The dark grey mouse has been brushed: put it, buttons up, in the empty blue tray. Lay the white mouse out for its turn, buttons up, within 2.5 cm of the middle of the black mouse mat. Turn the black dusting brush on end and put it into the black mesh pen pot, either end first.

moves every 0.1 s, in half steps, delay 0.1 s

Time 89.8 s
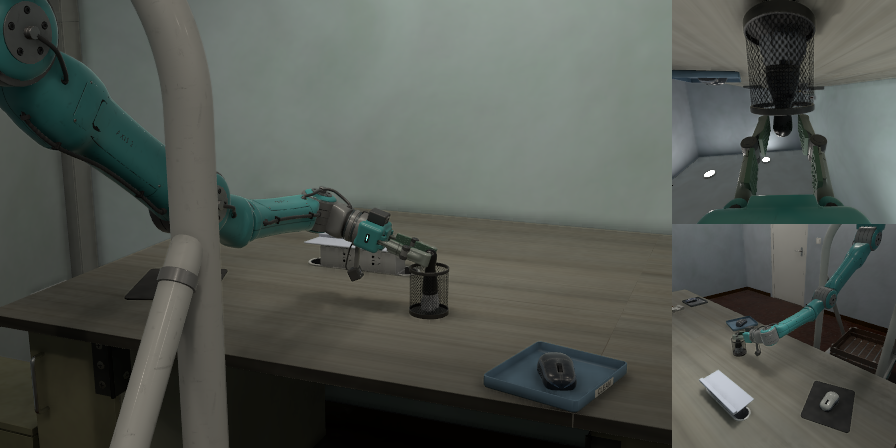C513 R542616672590531468534500594042

hold
hold
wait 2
R494490501
R489482502500500500540
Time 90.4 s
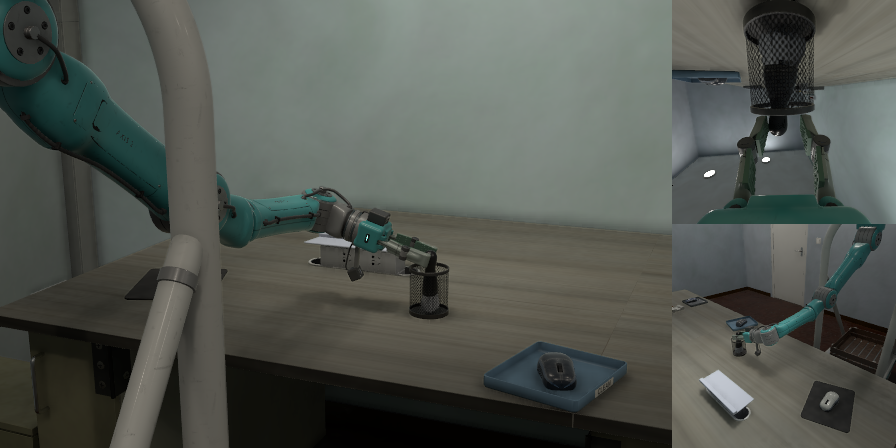C513 R542616672589531468534500594041

R480472506500500500540
R472462508500500500540
R465452511500500500540
R461446512500500500540
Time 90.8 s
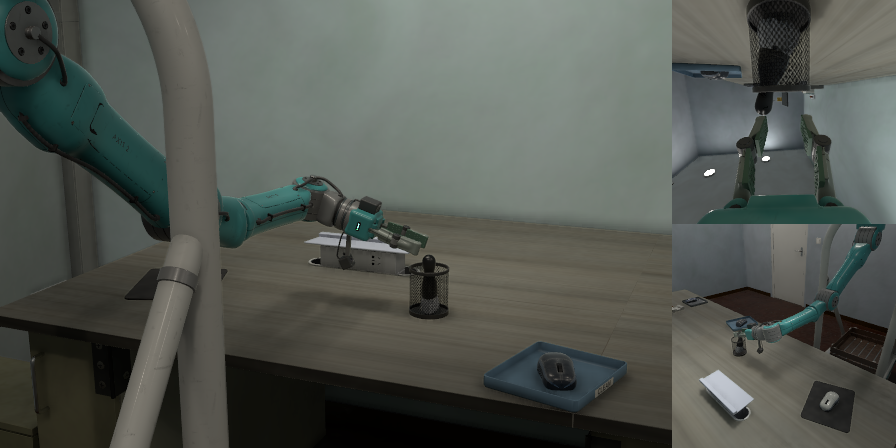C513 R537609673589531468534501594048

R461444512500500498540
R465446511
R476460507
R483474504
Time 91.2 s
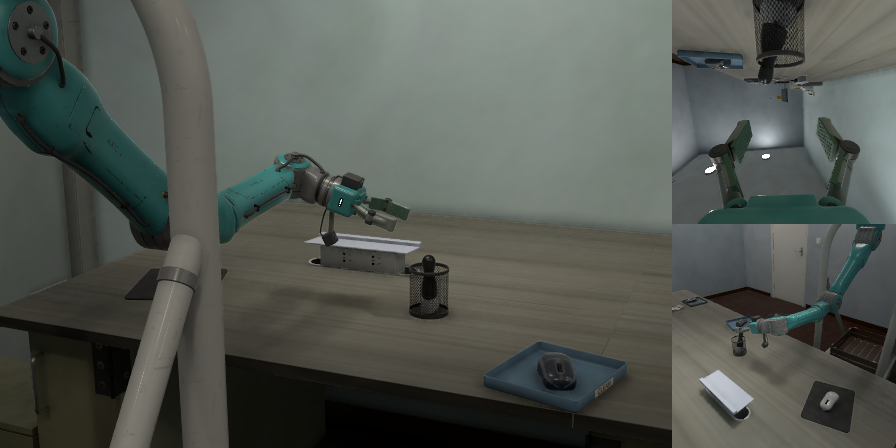C513 R529598676590531468533500594082

R492486500
hold
hold
hold
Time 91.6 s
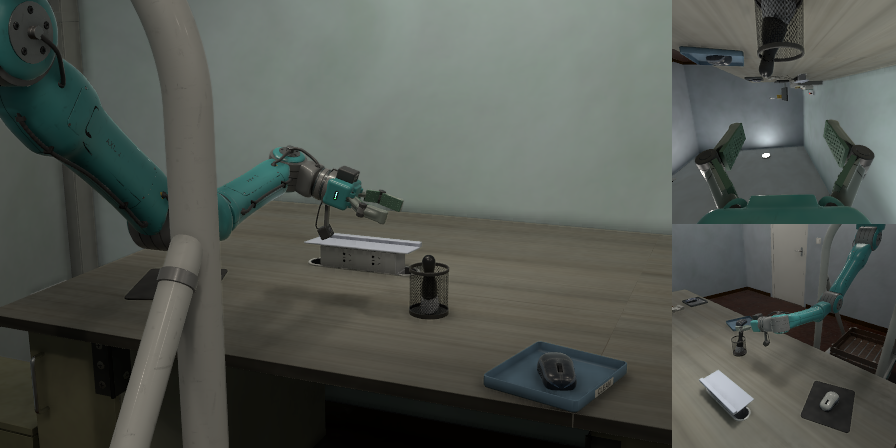C513 R528596677590531468533500594095

hold
R498498498
hold
hold
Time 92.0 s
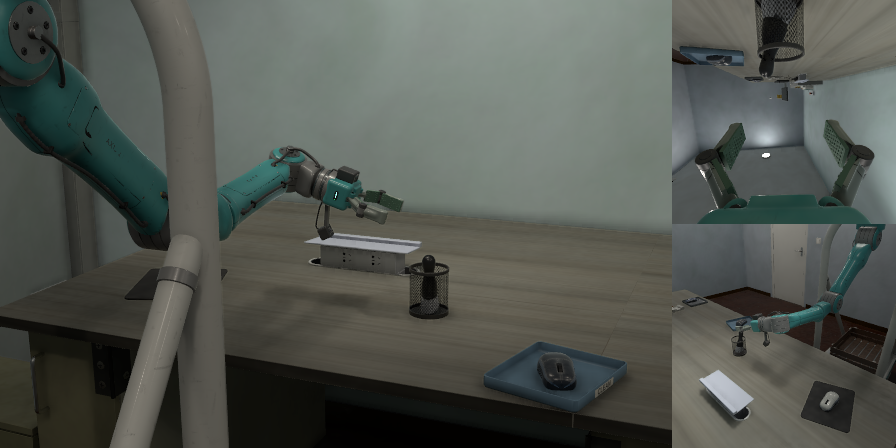C513 R528596677590531468533500594095

hold
hold
hold
hold
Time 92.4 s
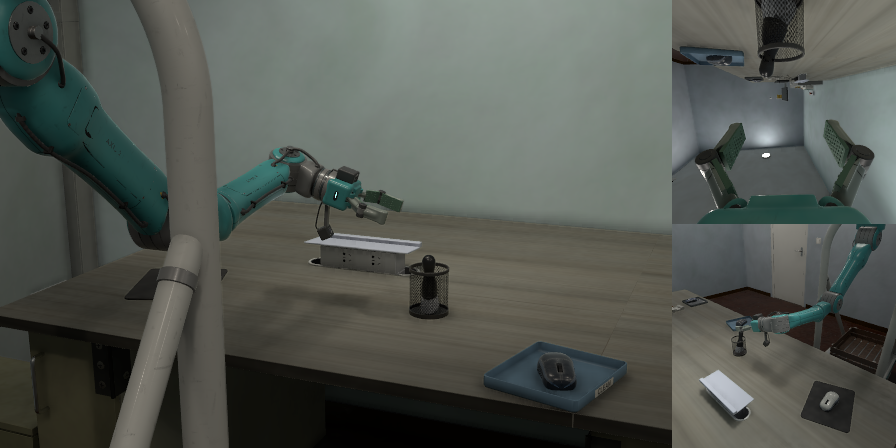C513 R528596677590531468533500594095

done
